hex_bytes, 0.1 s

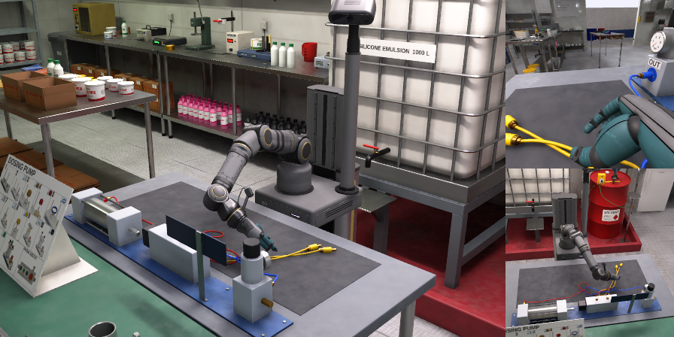R 45 768 1447, 68 70 21, 27 4 -96, 13, tips 13 21 104, 12 57 105, 6 36 62. Base. Camera 1696, -1 34 94, 100 2 0

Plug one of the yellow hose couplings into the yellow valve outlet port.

8447FD81D8167FB7D9D68800800800800800800800800800800800800
